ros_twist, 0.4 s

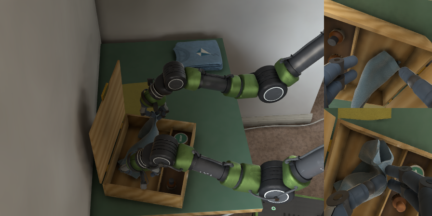R 713 -46 175, 7 -15 -99, -90 -43 0, 0, tips 0 3 140, 12 18 146, -12 20 146. L 703 186 156, 10 -31 -95, 97 25 2, 60, tips 0 39 145, 12 -38 147, -12 -38 147. Base. Camera 469 928 1349, 14 -65 -75, -98 -19 -1

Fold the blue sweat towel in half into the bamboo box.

right_twist: {linear: {x: 0.030, y: 0.034, z: 0.138}, angular: {x: -0.30, y: -0.11, z: 0.02}}
right_gripper: {position: 0.000}
right_thumb: {thumb_x: 0.000, thumb_y: 0.000, thumb_z: 0.000}
right_index: {index_x: 0.000, index_y: 0.000, index_z: 0.000}
right_middle: {middle_x: 0.000, middle_y: 0.000, middle_z: 0.000}
left_twist: {linear: {x: -0.017, y: 0.023, z: 0.019}, angular: {x: -0.32, y: -0.08, z: 0.14}}
left_gripper: {position: 0.060}
left_thumb: {thumb_x: 0.000, thumb_y: 0.000, thumb_z: 0.000}
left_index: {index_x: 0.000, index_y: 0.000, index_z: 0.000}
left_middle: {middle_x: 0.000, middle_y: 0.000, middle_z: 0.000}
cmd_vel: {linear: {x: 0.000, y: 0.000}, angular: {z: 0.000}}
